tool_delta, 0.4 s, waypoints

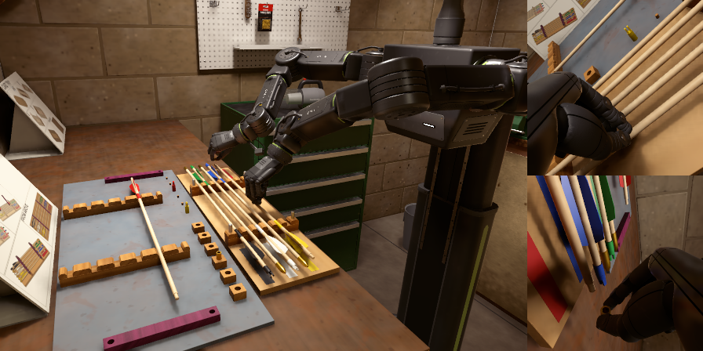R -152 392 1162, -36 76 54, -89 -12 -43, 1, tips 12 28 105, 14 47 106, 5 37 57, -8 34 51, -18 34 46. L -12 398 852, 0 100 0, 90 0 43, 0, tips 13 -36 104, 19 -43 105, 5 -36 102, -8 -35 50, -18 -34 45. Base. Camera 445, 0 36 93, 100 -1 0

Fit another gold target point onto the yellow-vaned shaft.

R509502505500500500499t501506499i501495498m500500500r500500500l500500500 L500501515499500500501t500493498i499504499m500498502r500500501l500500502 B500500500
